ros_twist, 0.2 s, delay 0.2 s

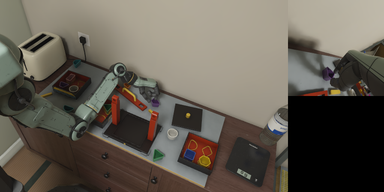R 653 -234 871, -8 -41 -91, 62 -74 27, 8, tips 19 36 149, 21 75 150, 8 52 89, -13 48 79. Base. Camera -177 -501 1798, 64 25 -72, 42 -90 7

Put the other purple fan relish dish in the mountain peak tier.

twist: {linear: {x: 0.001, y: -0.001, z: -0.018}, angular: {x: 0.00, y: 0.00, z: 0.00}}
gripper: {position: 0.007}
thumb: {thumb_x: -0.002, thumb_y: 0.010, thumb_z: 0.000}
index: {index_x: 0.000, index_y: -0.011, index_z: 0.000}
middle: {middle_x: 0.000, middle_y: 0.000, middle_z: 0.000}
ring: {ring_x: 0.000, ring_y: 0.000, ring_z: 0.000}
cmd_vel: {linear: {x: 0.000, y: 0.000}, angular: {z: 0.00}}
